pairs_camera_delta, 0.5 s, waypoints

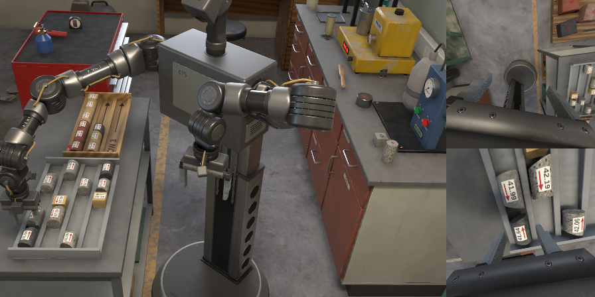R -659 244 1611, -5 79 61, 100 1 6, 59. L -50 111 1309, -5 79 61, -95 -23 22, 110. Base. Camera 2128, 5 -79 -61

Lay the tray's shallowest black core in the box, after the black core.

R: position x=-3 y=+21 z=-11 rotation rx=-0.3 ry=+0.1 rz=+0.3 | L: position x=+1 y=+0 z=+0 rotation rx=-0.1 ry=+0.3 rz=-0.1 | base forward=+0 left=+0 turn_left=+0.0
